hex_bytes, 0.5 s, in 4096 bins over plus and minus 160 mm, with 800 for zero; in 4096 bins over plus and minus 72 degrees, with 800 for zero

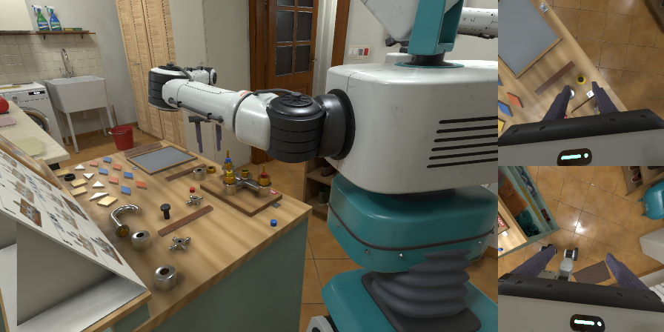R 456 221 852, 0 100 0, 98 0 18, 128. L -152 375 969, -4 99 16, 97 0 25, 54. Base. Camera 481, -1 42 91, 100 2 0

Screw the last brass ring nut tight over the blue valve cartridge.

8008008008008008000008067F6AE3800800800936800800800
